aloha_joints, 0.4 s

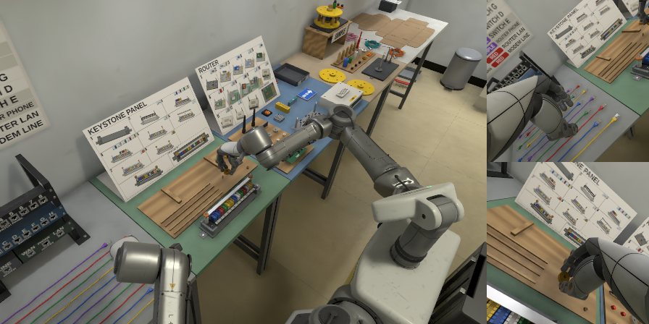R joints 83 50 -72 113 56 -83 83, 682 -87 96, 1 0 -100, 100 0 1, 17, tips 16 33 134, 26 66 135, 7 65 134, -11 45 61. L joints 69 101 -51 126 90 -63 37, 562 396 191, -1 0 -100, -98 20 0, 36, tips 14 -25 134, 26 -77 135, 7 -77 136, -11 -43 71. Torso joints 585. Base. Camera 122 562 995, 43 -57 -71, -77 -64 5
[1.199, 1.762, -0.897, 2.193, 1.569, -1.097, 0.648, 0.35, 0.014, -0.025, 0.134, 0.026, -0.077, 0.135, 0.007, -0.077, 0.136, -0.011, -0.043, 0.071, 1.456, 0.871, -1.253, 1.974, 0.985, -1.442, 1.445, 0.16, 0.016, 0.033, 0.134, 0.026, 0.066, 0.135, 0.007, 0.065, 0.134, -0.011, 0.045, 0.061, 0.585, 0.000, 0.000, 0.000]

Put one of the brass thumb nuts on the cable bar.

[1.199, 1.762, -0.898, 2.193, 1.568, -1.096, 0.648, 0.35, 0.015, -0.024, 0.134, 0.026, -0.077, 0.135, 0.007, -0.077, 0.136, -0.011, -0.043, 0.071, 1.548, 0.719, -1.237, 1.972, 1.030, -1.571, 1.562, 0.01, 0.017, 0.051, 0.128, 0.024, 0.057, 0.132, 0.007, 0.059, 0.132, -0.012, 0.047, 0.060, 0.585, 0.000, 0.000, 0.000]
